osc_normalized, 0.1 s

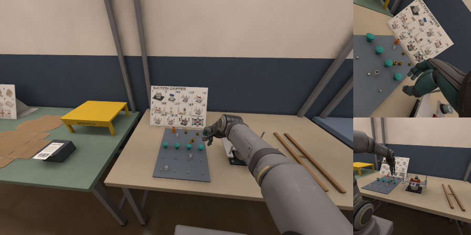R 453 61 136, 1 -1 -100, 97 23 1, 25, tips 12 21 104, 20 58 105, 5 58 105. Base. Camera 27 168 562, 82 9 -57, 11 -99 0

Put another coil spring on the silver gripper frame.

[0.007, 0.085, -0.111, 0.000, -0.010, 0.013, 0.39, 0.000, 0.000, 0.000, 0.000, 0.000, 0.000, 0.000, 0.000, 0.000, 0.000, 0.000, 0.000]
